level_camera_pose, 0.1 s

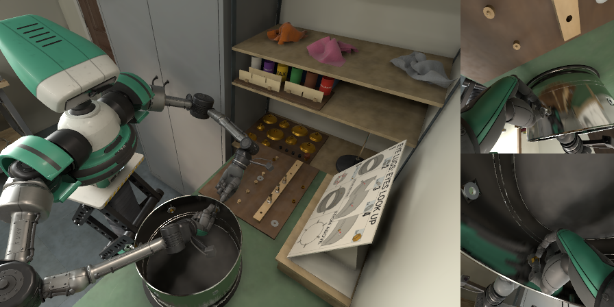R -51 719 502, 47 0 88, -6 100 3, 2, tips 18 34 106, 19 57 109, 6 44 67, -10 40 59, -21 39 54. L -27 720 539, -49 0 -87, 18 -98 -10, 0, tips 16 -38 124, 16 -53 125, 7 -44 65, -10 -43 58, -21 -41 53. Base. Camera 833, 0 68 73, 100 0 0
R487680375547500588494600503002t500500500i500500500m500500500r500500500l500500500 L493680385451500413518402490000t500500500i500500500m500500500r500500500l500500500 B500500500

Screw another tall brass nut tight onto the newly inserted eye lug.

R488679376547501588476596512000t501507497i501491495m500500497r500501498l500500499 L493680384452500412485402509000t500490497i502511496m500499498r500500498l500500499
